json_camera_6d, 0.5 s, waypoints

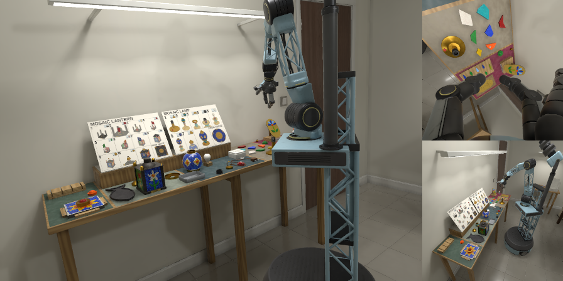R 383 -252 1881, 10 75 66, -24 -62 75, 28, tips 0 -27 175, 30 125 157, 0 25 178, -30 125 157. Base. Camera 502, -9 -98 -20
{"arm": {"position": [0.383, -0.252, 1.881], "rotation": [-0.966, 0.231, -0.114, -0.237, -0.622, 0.747], "gripper": 0.028, "thumb": [0.000, -0.027, 0.175], "index": [0.030, 0.125, 0.157], "middle": [0.000, 0.025, 0.178], "ring": [-0.030, 0.125, 0.157]}, "base": [0.000, 0.000, 0.000]}

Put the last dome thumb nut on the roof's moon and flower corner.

{"arm": {"position": [0.356, -0.287, 1.936], "rotation": [-0.735, 0.545, -0.403, -0.660, -0.439, 0.609], "gripper": 0.028, "thumb": [0.000, -0.027, 0.175], "index": [0.030, 0.124, 0.157], "middle": [0.000, 0.025, 0.178], "ring": [-0.030, 0.125, 0.157]}, "base": [0.000, 0.000, 0.000]}
